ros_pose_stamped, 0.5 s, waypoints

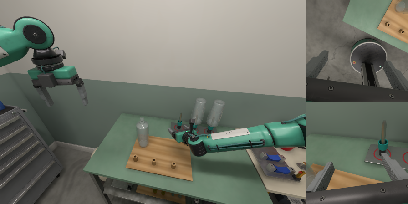R 663 -190 170, 90 17 -40, 18 -98 -1, 94. L 514 274 479, 0 0 -100, 0 -100 0, 110. Base. Camera 145 -5 704, 84 -5 -54, -6 -100 0
right_pose: {position: {x: 0.6627, y: -0.1901, z: 0.1695}, orientation: {x: -0.834, y: -0.072, z: -0.544, w: 0.054}}
right_gripper: {position: 0.0940}
left_pose: {position: {x: 0.5138, y: 0.2737, z: 0.4792}, orientation: {x: 1.000, y: 0.000, z: -0.001, w: 0.000}}
left_gripper: {position: 0.1100}
base: {forward: 0.0000, left: 0.0000, turn_left: 0.000}

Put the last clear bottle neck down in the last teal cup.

right_pose: {position: {x: 0.6086, y: -0.1284, z: 0.1394}, orientation: {x: -0.714, y: -0.226, z: -0.633, w: 0.199}}
left_pose: {position: {x: 0.5138, y: 0.2737, z: 0.4791}, orientation: {x: 1.000, y: 0.000, z: -0.001, w: 0.000}}
